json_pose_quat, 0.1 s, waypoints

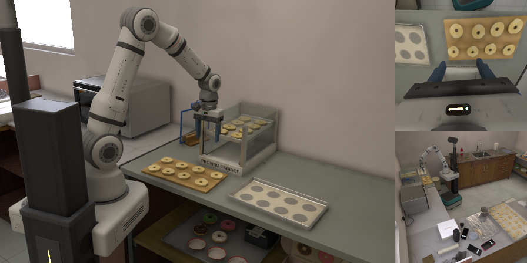R 461 -224 192, -1 1 -100, 17 99 1, 74. Base. Camera -822 -640 719, 88 32 -35, 34 -94 2
{"arm": {"position": [0.461, -0.224, 0.192], "rotation": [0.004, -0.085, -0.996, -0.003], "gripper": 0.074}, "base": [0.000, 0.000, 0.000]}

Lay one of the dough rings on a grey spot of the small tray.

{"arm": {"position": [0.466, -0.245, 0.144], "rotation": [0.002, -0.098, -0.995, -0.002], "gripper": 0.070}, "base": [-0.001, 0.000, 0.000]}
